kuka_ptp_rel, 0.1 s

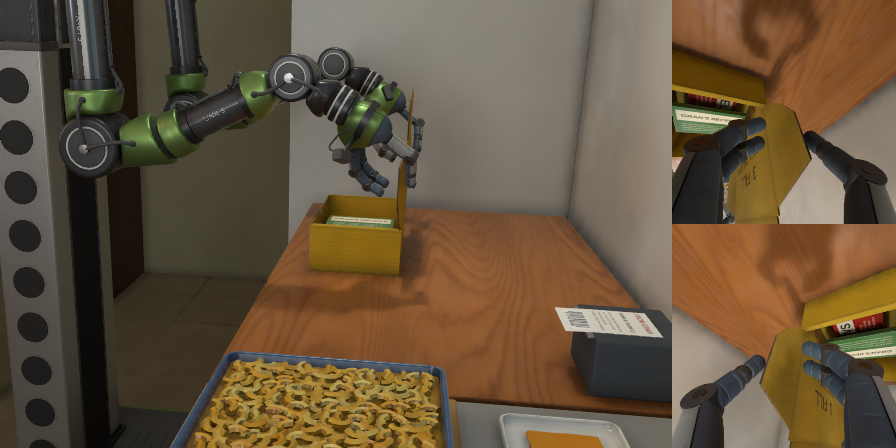R joints 1 -6 123 -2 -54 -143, 565 -185 181, 46 35 -82, -83 49 -26, 40, tips 0 -29 145, 12 28 147, -12 28 147. L joints 0 -3 120 3 -54 -148, 576 157 181, 41 -40 -82, 89 39 26, 40, tips 0 29 145, 12 -28 146, -12 -28 146. Torso joints 641. Base. Camera 581 -1332 419, -9 96 -26, 99 10 3

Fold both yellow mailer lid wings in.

R: PTP_REL {A1 -0.12, A2 -0.03, A3 -0.09, A4 -0.13, A5 0.12, A6 0.13}
R: GRIP(40.2)
L: PTP_REL {A1 -0.05, A2 0.07, A3 -0.05, A4 -0.06, A5 -0.03, A6 0.06}
L: GRIP(40.1)
